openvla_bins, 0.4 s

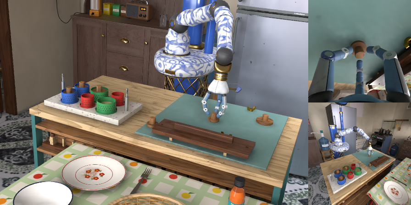R 267 44 1665, -13 96 23, -43 15 -89, 39, tips 0 -27 147, 24 14 147, -23 14 146. Base. Camera 698, 6 -92 -38

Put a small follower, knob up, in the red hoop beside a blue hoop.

128 128 128 128 128 128 42 128 133 128 124 126 128 132 126 128 128 128 128
